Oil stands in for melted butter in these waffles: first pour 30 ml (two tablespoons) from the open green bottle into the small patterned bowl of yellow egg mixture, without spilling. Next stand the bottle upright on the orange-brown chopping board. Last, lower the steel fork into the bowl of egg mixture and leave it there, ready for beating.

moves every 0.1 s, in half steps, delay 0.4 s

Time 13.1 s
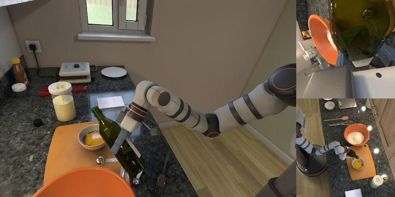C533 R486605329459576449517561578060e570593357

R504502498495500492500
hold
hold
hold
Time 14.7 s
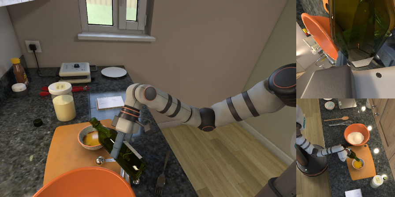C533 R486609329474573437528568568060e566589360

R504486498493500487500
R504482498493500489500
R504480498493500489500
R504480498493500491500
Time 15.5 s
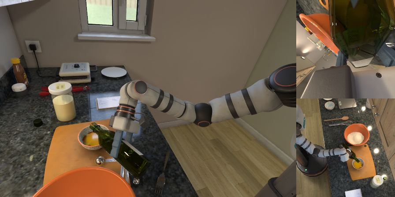C533 R487608328485569429539570560060e562584361

hold
hold
R504496500
hold
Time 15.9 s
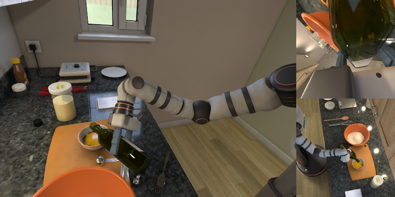C533 R486605329489566426543570556060e560582361

hold
R504494498500500498500
hold
hold
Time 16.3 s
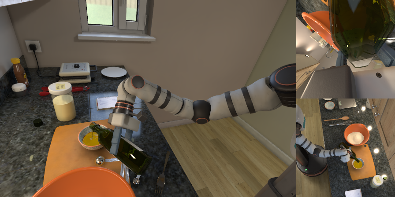C533 R486605329490566425543571556060e560582362

hold
hold
hold
hold
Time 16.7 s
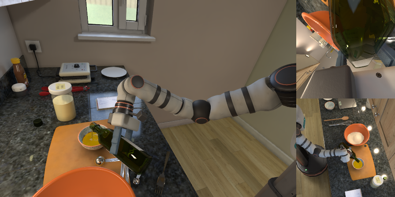C533 R486605329490566425544570556060e560581361

R502494500
hold
hold
hold
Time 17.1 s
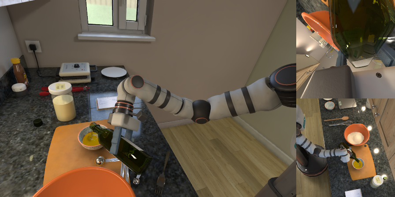C533 R486605329490566425544570556060e560581361

hold
hold
hold
hold
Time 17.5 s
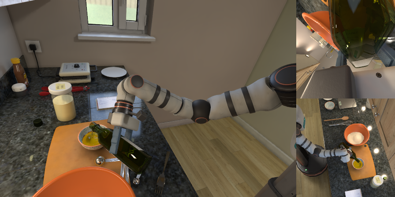C533 R486605329490566425544570556060e559581361

hold
hold
hold
hold
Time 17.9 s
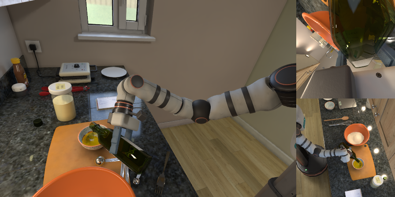C533 R486605329490566425544570556060e559581361

hold
hold
hold
R504494498500500498500
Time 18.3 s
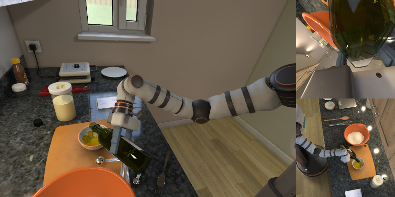C533 R486605329490566425544570556060e559581361

hold
hold
R504494498500500500500
hold
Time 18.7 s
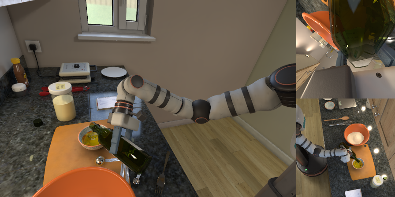C533 R486605329490566425544570556060e559581361

R504496500
hold
R504504498504500504500
R504514498509500511500
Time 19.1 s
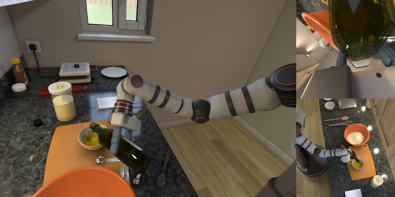C533 R486605329491565425545570556060e559581361

R506520498513500517500
R506522498515500519500
R504514498515500517500
R502500498513500515500
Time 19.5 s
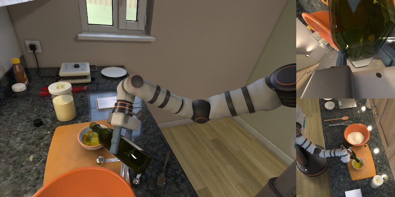C533 R486605329490566425544570556060e560582361

R502494498507500509500
hold
R504496500
hold
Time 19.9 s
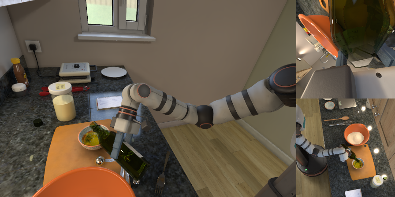C533 R487610329480571433534569564060e565587361

hold
hold
hold
R502490500506500506500
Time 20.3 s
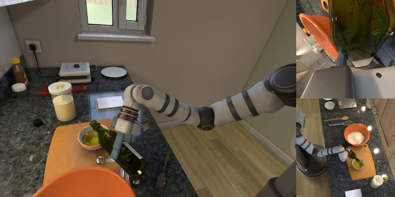C533 R486610329477572435531569566060e566588360

R502486500511498515500
R504482498515498519500
R506478498517500521500
R504476504520500524500
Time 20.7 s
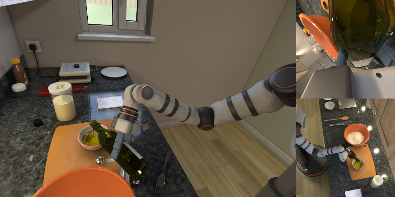C533 R486610329477572435531569566060e566588360

R499476512522498524500
R490478533527496522500
R478480557532496522500
R470480580538494523500
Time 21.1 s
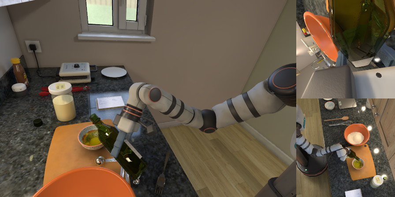C533 R486607329467575443521565573060e569591359

R467476594541494521500
R467474600543494521500
R469472602545492521500
R469470600544492523500
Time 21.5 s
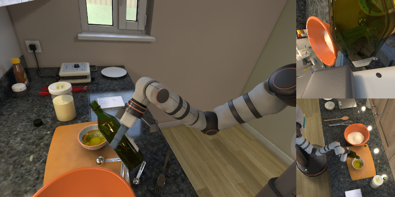C533 R483603336455579458508551586060e569591359

R465470598542490525500
R464478590538488529500
R463486576530488532500
R466496550518490535500
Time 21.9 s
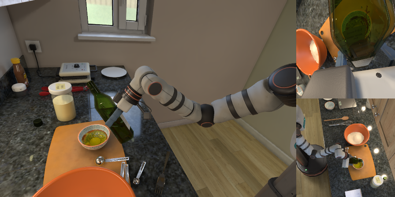C533 R475599358444580480496521598060e567587365

R470506526505492536500
R480516505491494535500
R489520491484496531500
R497524488482498525500
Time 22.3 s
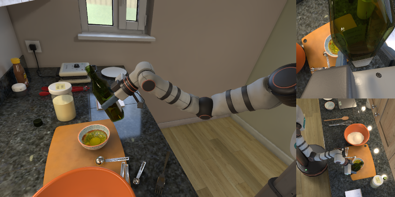C533 R466596378428569494484492598060e568584372

R501524488483500519500
R505524492487502511500
R506522496494502504500
R506516498
